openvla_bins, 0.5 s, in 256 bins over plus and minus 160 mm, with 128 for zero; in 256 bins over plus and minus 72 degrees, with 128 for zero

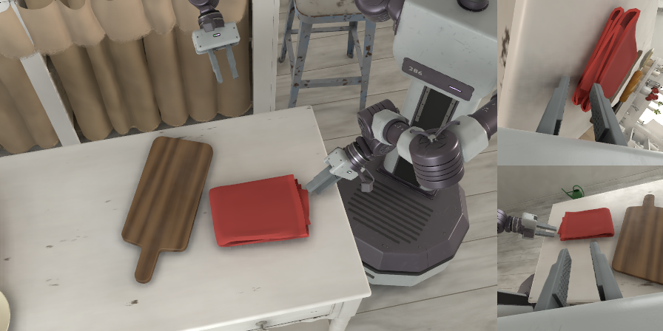R -50 -213 1514, 28 96 -4, -95 27 -16, 29. L 164 66 1573, -70 60 39, -60 -18 -78, 31. Camera 2175, -1 -52 -85

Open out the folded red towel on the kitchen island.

128 128 128 128 128 128 72 111 134 123 128 128 128 77
